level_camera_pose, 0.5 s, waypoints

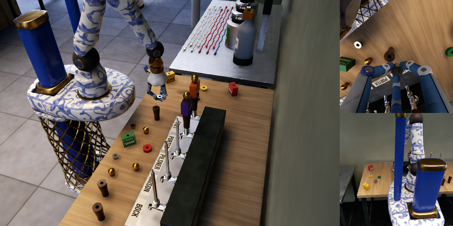R -81 807 1044, 1 100 1, 99 -1 15, 16, tips 0 -15 146, 15 8 147, -14 8 146. Base. Camera 941, -3 66 75, 100 4 0
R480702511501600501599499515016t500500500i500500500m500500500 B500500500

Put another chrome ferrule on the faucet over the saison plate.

R484679470501600500600499496001t500508497i489494494m511494495
